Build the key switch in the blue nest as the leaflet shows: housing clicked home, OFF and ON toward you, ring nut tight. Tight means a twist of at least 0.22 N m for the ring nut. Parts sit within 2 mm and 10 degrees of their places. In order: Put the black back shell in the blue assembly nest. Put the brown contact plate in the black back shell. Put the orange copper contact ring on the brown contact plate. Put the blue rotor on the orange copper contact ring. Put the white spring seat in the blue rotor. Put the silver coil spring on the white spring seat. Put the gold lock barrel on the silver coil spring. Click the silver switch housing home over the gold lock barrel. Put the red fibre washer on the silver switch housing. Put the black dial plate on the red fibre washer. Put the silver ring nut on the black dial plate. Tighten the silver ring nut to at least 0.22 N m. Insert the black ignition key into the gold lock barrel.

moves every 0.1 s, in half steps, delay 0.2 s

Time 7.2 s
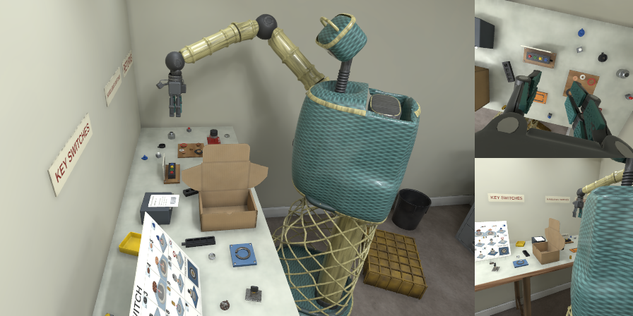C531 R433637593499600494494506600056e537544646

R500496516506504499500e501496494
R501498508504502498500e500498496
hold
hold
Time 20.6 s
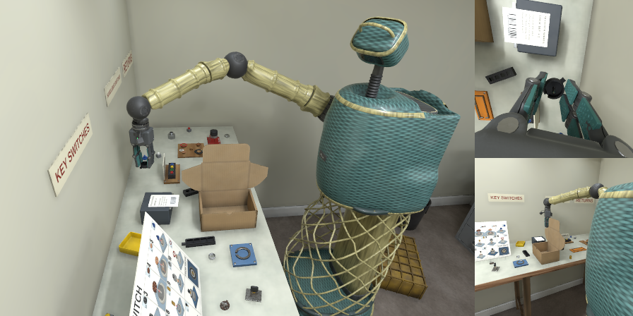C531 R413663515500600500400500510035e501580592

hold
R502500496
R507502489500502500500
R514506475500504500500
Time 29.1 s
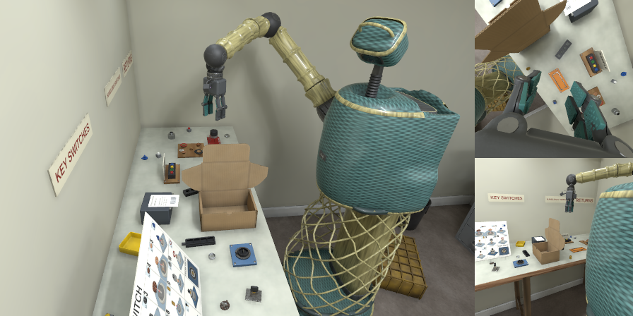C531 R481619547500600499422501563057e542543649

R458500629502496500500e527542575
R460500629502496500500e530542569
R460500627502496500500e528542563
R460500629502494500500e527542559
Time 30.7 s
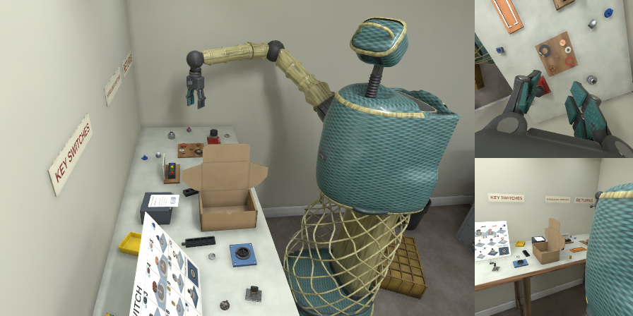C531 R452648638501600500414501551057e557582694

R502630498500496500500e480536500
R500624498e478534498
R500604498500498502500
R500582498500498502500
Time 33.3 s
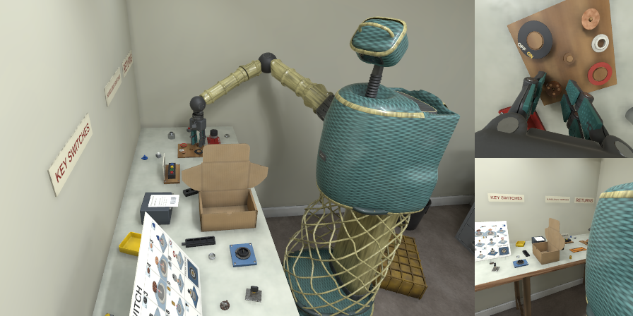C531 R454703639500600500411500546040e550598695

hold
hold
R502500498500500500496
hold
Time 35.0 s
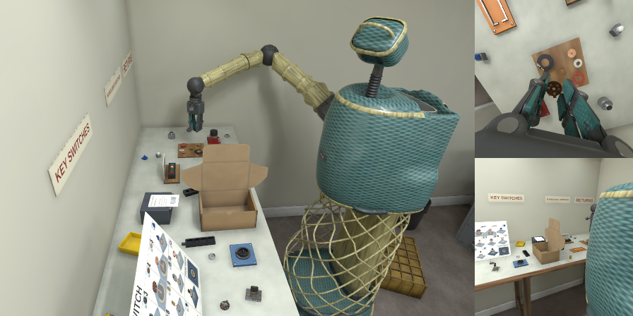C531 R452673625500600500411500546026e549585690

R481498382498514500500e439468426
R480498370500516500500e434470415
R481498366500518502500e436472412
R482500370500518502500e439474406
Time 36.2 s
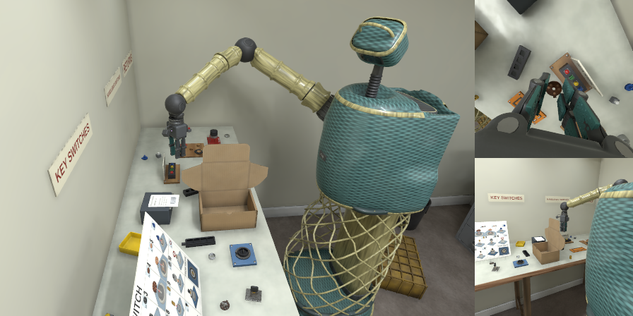C531 R439671544500600501434500575026e511571626

R480500370500522502500e473510383
R480500370500522502500e479514383
R480498370500522502500e483520380
R482498370500522502500e487526380
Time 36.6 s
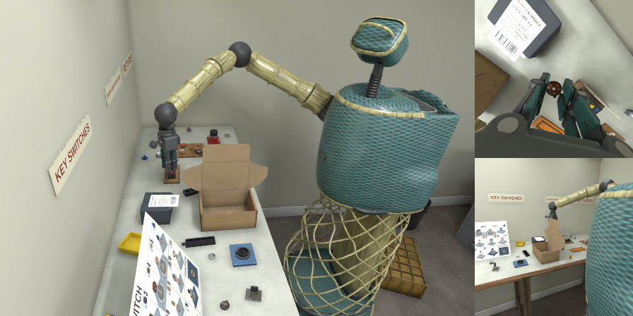C531 R435671516501600501448500585026e505573600

R486498368498522502500e493526381
R502500372498522502500e501520386
R522500374500522502500e510516394
R551498384500522502500e517500411
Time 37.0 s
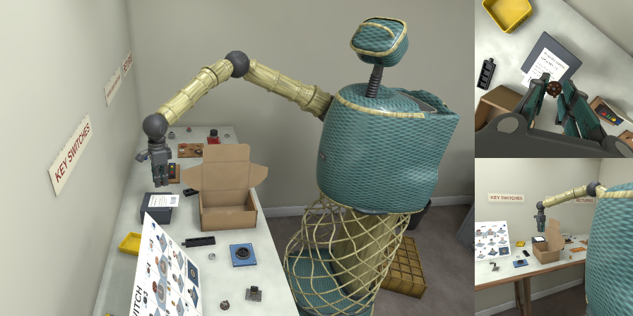C531 R432671487501600500463500593026e503579574

R576498399500522502500e525482432
R598496419498522502500e526464454
R613498436498522500500e529454469
R619498451500522500500e532448477
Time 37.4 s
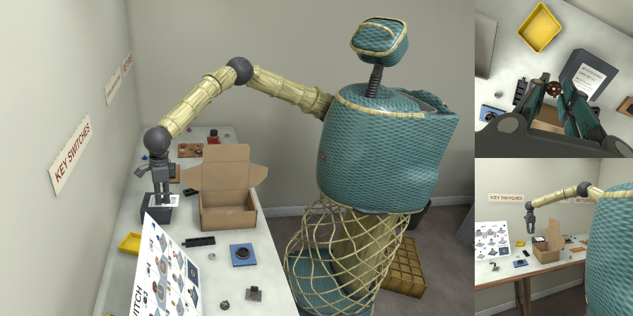C531 R442671466500600501477499597026e506578560

R625500458500520498500e534450477
R626500460500520498500e539448474
R626498460500520498500e541450470
R626498460500520498500e544454464
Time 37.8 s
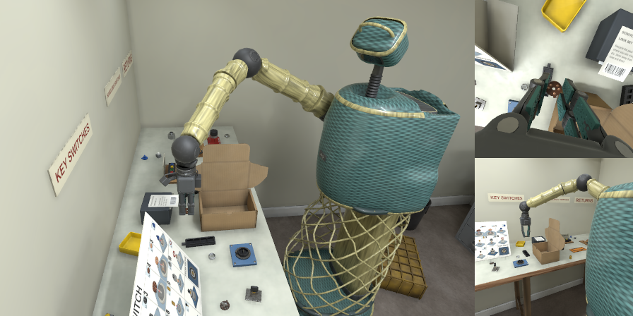C531 R467671454499600500492500600026e513567554

R624504460500520498500e546458460
R618520463500518498500e543470454
R606540466500516498500e537484451
R583566474500514500500e525506448
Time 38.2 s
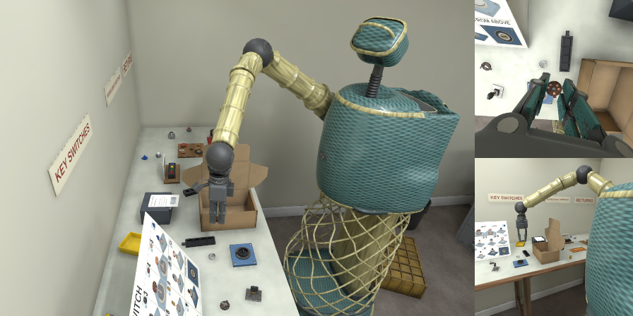C531 R497672444499600500510500600026e526555543

R558584481498514500500
R531586491498512498500
R513574495500508500500
R504552500500504500500e488530483
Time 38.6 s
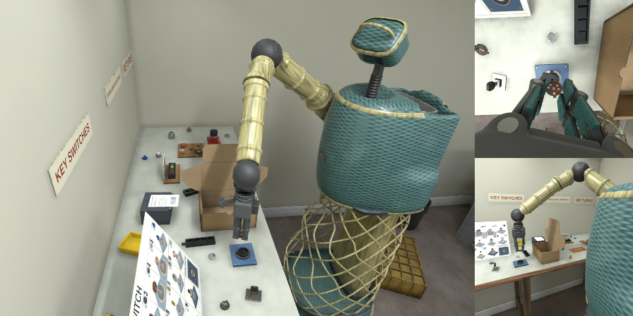C531 R513687438500600500520500598026e530558532

R502532500e480526500
R498514502e487516505
Re496506502
hold
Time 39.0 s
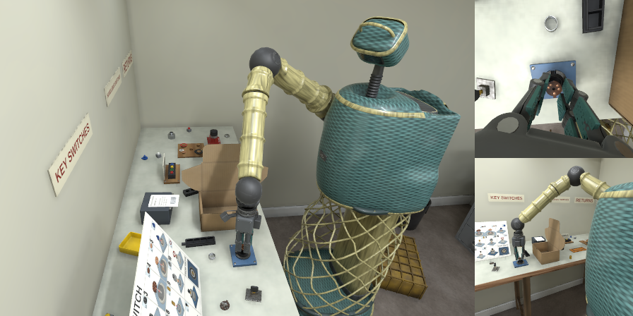C531 R514697438500600500523500597026e527563530

hold
hold
R500500500
hold
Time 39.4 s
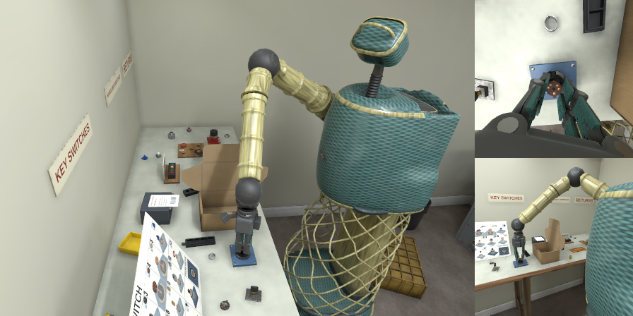C531 R514697438500600500523500597026e527564530

hold
R500502500500502500500
R500504502
R500504502
R500506500
R500508500
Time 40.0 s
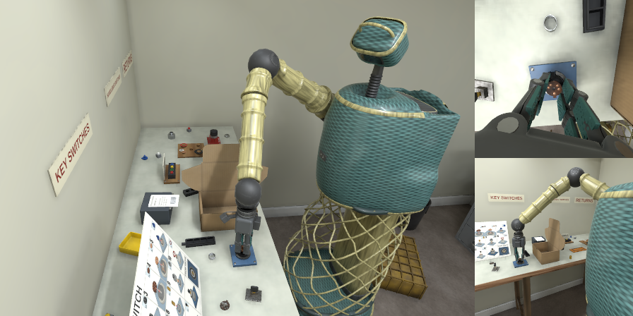C531 R514698438500600500524500597026e527564530

R500510500
R500510500
R500508500
R500504500
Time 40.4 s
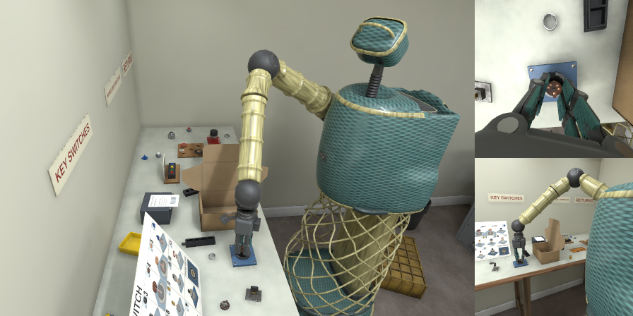C531 R514700438500600500524500597026e527565529

R500500500500500500510
R500500500500500500509
hold
hold
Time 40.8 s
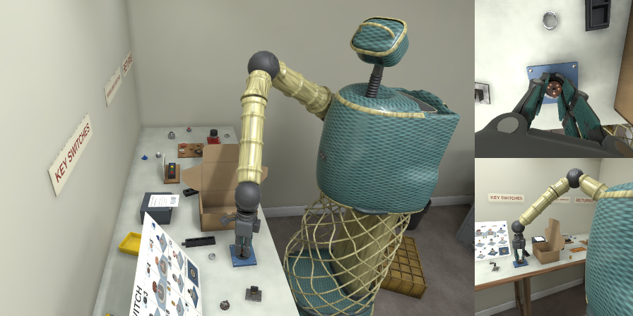C531 R514701438500600500524500597032e527565528

hold
hold
R500488500
R500474500500500500521
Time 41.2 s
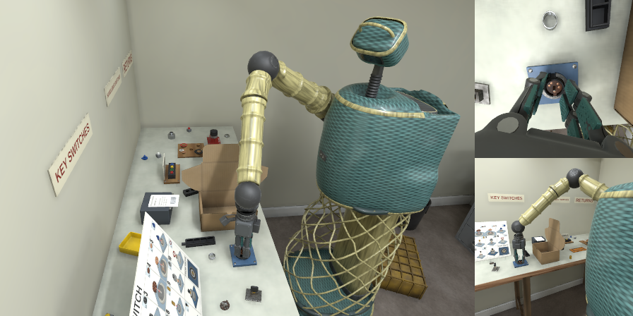C531 R514701438500600500524500597035e527565528

R500456502500502500500e504478518
R496442502500504500500e506472525
R484420502500506500500e507464531
R467404505500508500500e504460539
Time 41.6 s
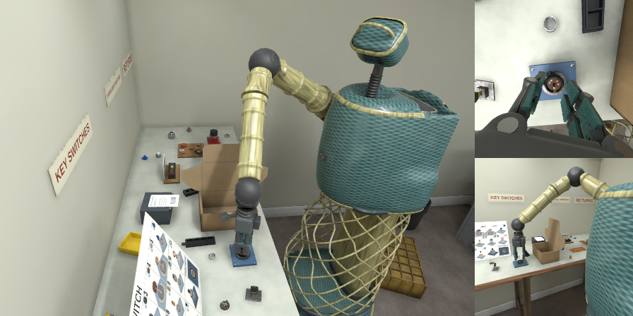C531 R514696438500600500524500597049e528562530

R443410509500508500500e494474542
R418430512500508500500e484492537
R394460516500510500500e473516528
R378482516500512500500e466532521
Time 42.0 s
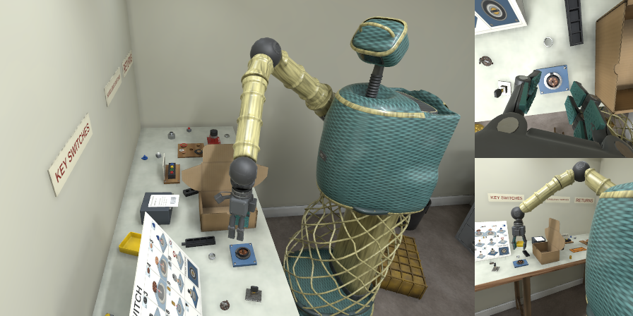C531 R505675440500600500530500595056e527555540

R372494518500512500500e463544513
R372498520500512500500e465548509
R372500520500512500500e466554503
R372500520500512502500e466558497
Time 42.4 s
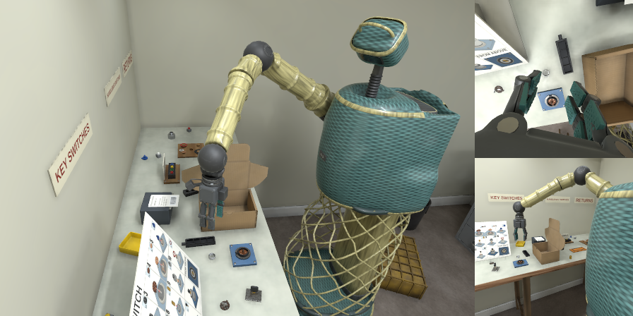C531 R479671444501600500538500592056e519564544

R371502522500512502500e470560495
R375502528500512502500e472560495
R383502547500512502500e473552507
R395502568500512502500e474538524
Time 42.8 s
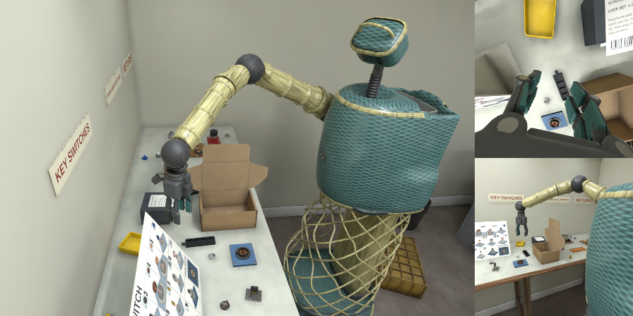C531 R455671448501600500545500589056e514573544

R417500593500512502500e475512550
R439498611500514502500e479486572
R468500622502514502500e487464589
R488498627502514502500e494452600
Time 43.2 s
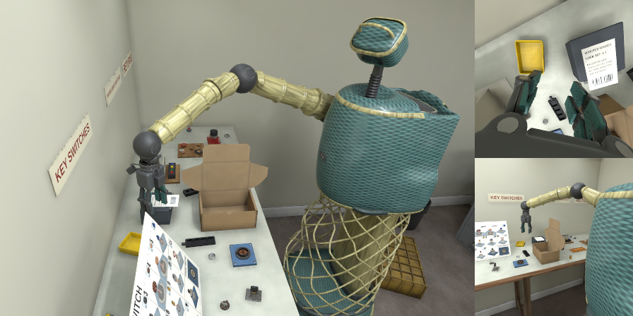C531 R431671465501600500554500584056e507580553

R500496629500512502500e500448606
R504498629500512500500e504452605
R508500629500514498500e508458601
R508500629500514498500e513462598
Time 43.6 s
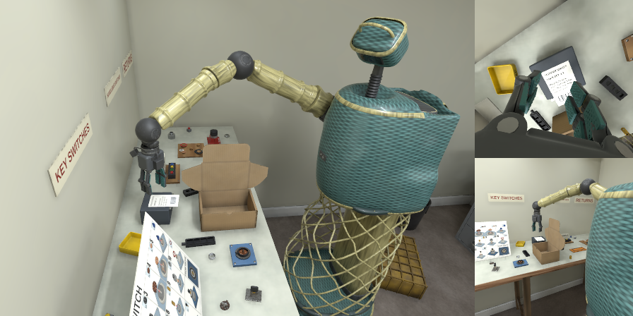C531 R428671489500600500562500579056e506572570

R508498629502514500500e517466596
R506496629502514500500e517470594
R506498629502512498500e519476592
R506498629500512498500e523478593
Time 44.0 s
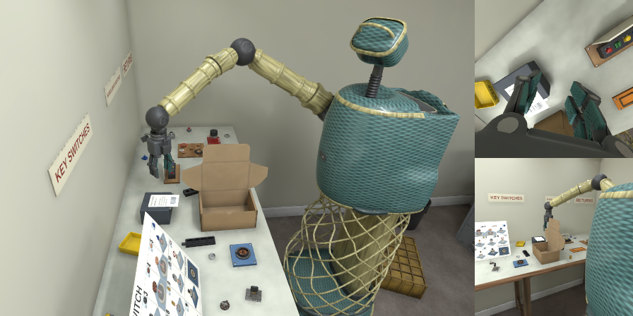C531 R430671520499600500570501571056e510562597

R508500629500512500500e526482591
R508498631502514500500e528484589
R506498629502514498500e530488585
R506500629500512498500e530492583
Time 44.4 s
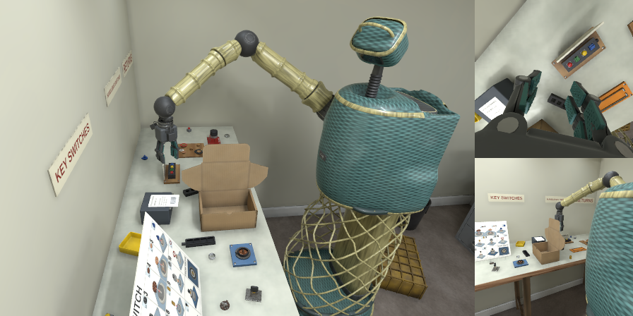C531 R431671548499600499576501564056e516558618

R506500629502512500500e534494584
R508498629502512500500e534498582
R508498627500510500500e537502580
R508502627500510498500e535506576
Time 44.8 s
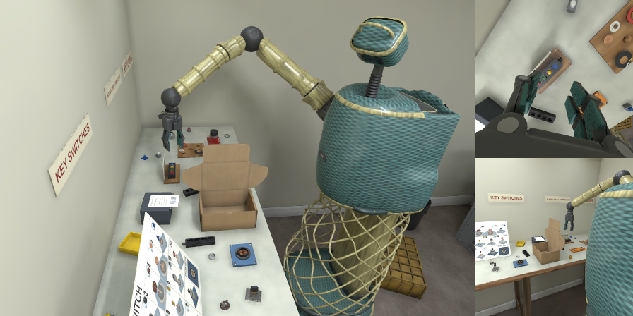C531 R433671577499600500582501557056e523557636

R507518621502512498500e528514567
R506540609502510500500e519522558
R504566585502508500500e504530541
R502582558502508500500e490536523
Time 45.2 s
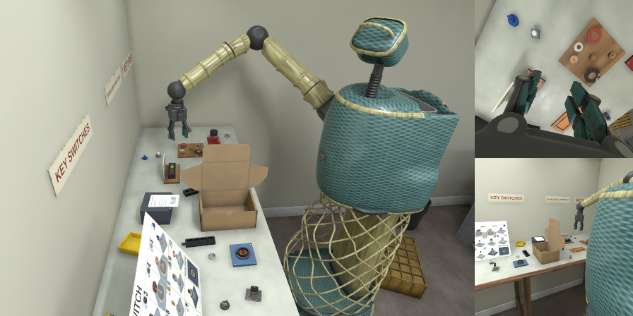C531 R434673600500600499586500551056e528558649

R501584530502508500500e479536506
R501574512500506500500
R502550502
R502528498
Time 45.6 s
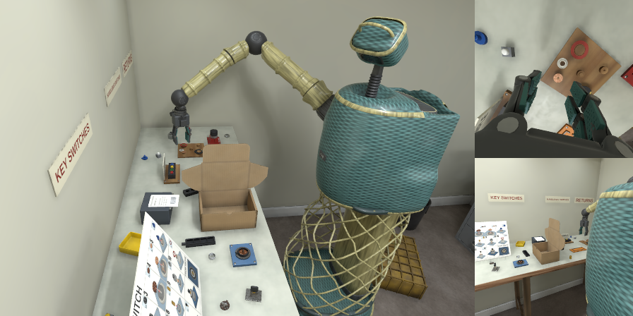C531 R435689614500600500589500545056e527566655

R500512498
hold
hold
hold
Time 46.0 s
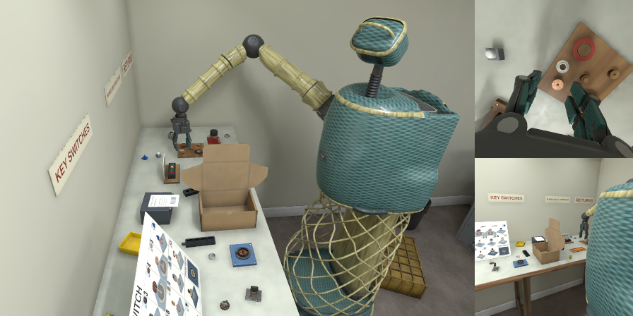C531 R435697615500600500590500544056e524569654

R502498498
hold
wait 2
R504504500502500500479
R508512501
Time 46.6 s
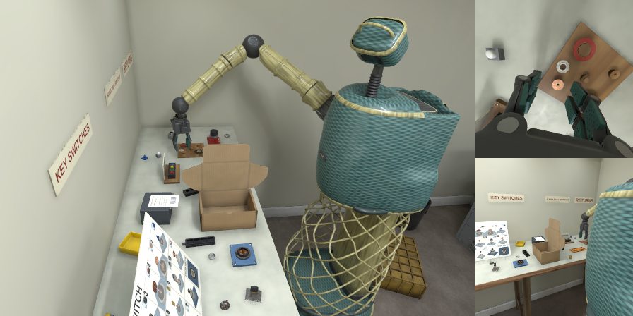C531 R435697615500600500590500544056e524569654

R512520501
R512524503
R508522503e497514508
R502514500e497512506
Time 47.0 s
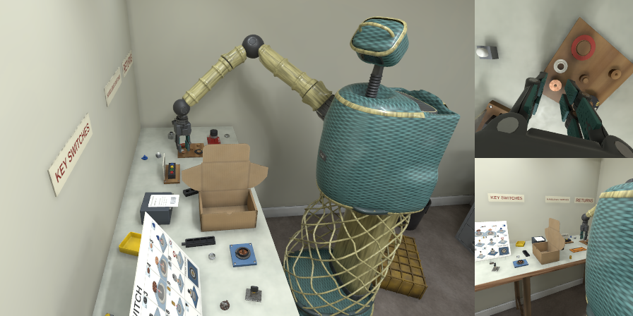C531 R437701615500600501590500544035e524570653

R500506498
hold
R502500498500500500484
hold
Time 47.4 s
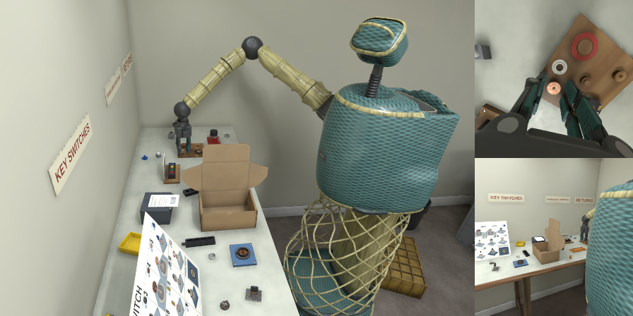C531 R437703616500600500590500544035e524571654

hold
R500500500500500500497
hold
R500502498500500500503
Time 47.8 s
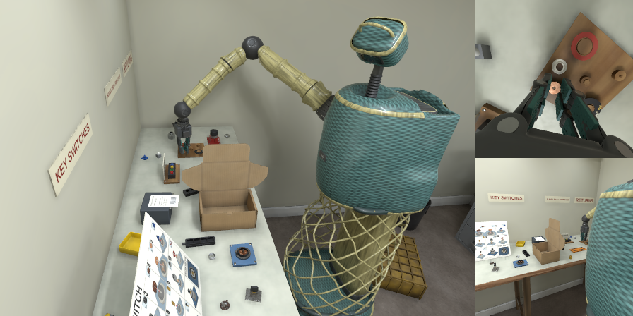C531 R437703615500600500590500544017e524571654

hold
hold
hold
R502500500
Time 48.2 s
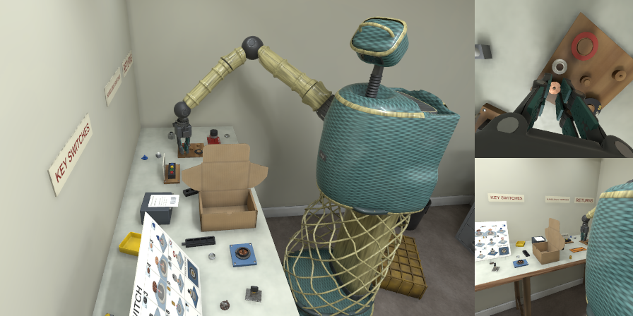C531 R437703615500600500590500544019e523571654

hold
hold
hold
R500500498500500500516
hold
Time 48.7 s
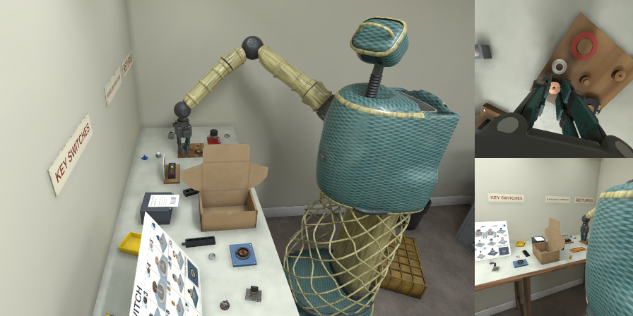C531 R437703616500600500590500544019e524571654

hold
hold
R500492500500500500521
R500480500
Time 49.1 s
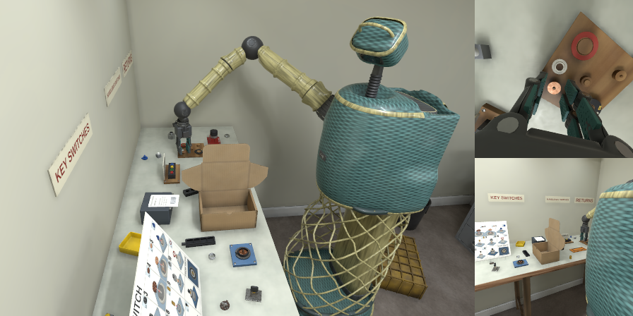C531 R437703615500600500590500544035e524571654

R502472500
R502470498
R500478498
R500490498
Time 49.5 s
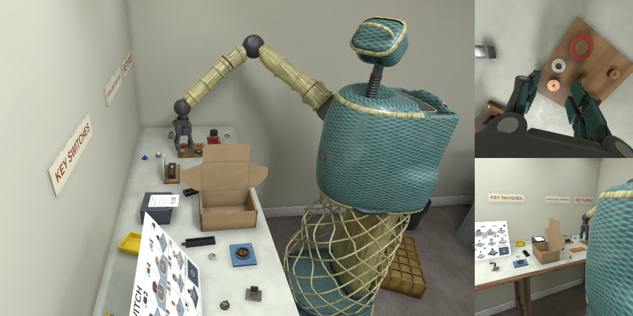C531 R437698616500600500590500544056e525569655

hold
hold
hold
hold
R500504498500496500479
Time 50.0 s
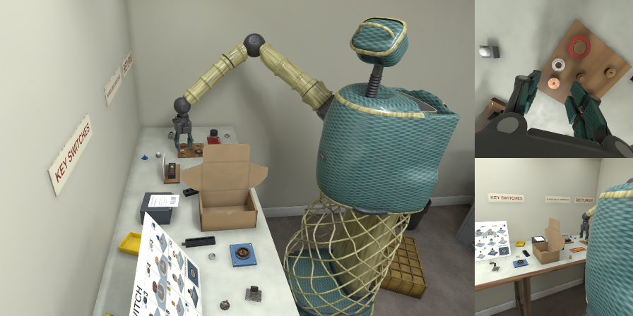C531 R437697616500600500590500544056e526568655

R500512500500492500500
R502520500500490500500
R502524500500488500500e493518507
R500520500e495518508
R500514500
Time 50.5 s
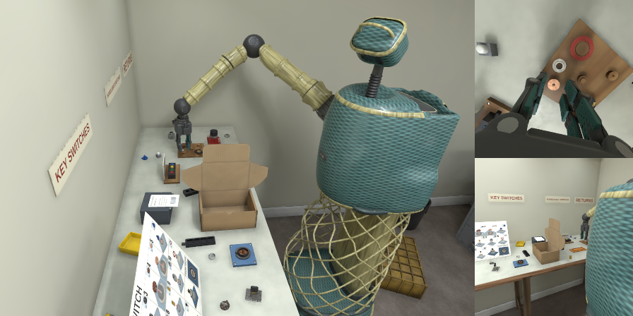C531 R438700616500600500587500550035e525571655

R500508498
hold
hold
R502498500500500500484
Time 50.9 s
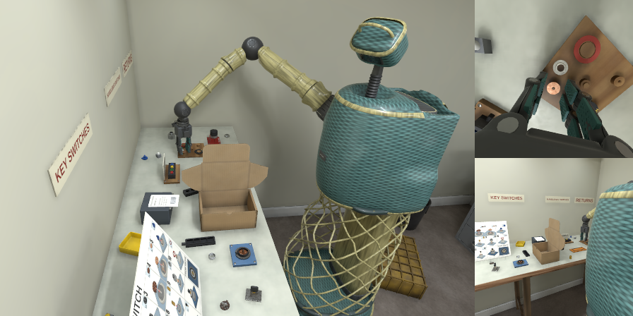C531 R437703616500600500586500552035e524572655

hold
hold
hold
hold
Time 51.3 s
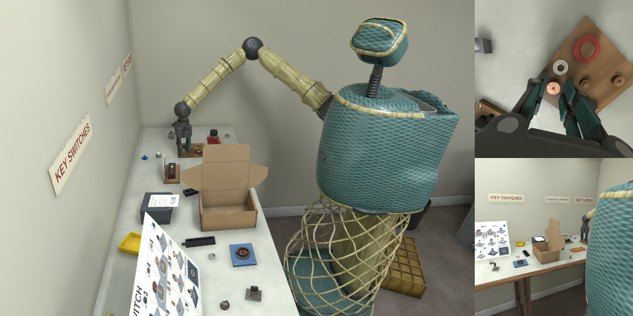C531 R437703616500600500586500552019e524572656

hold
hold
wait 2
R500500498500500500516
hold
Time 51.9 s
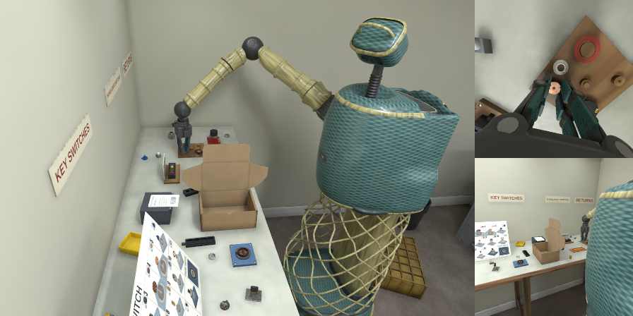C531 R437703616500600500586500552019e524572655

hold
hold
R500496500500500500521
R500486500
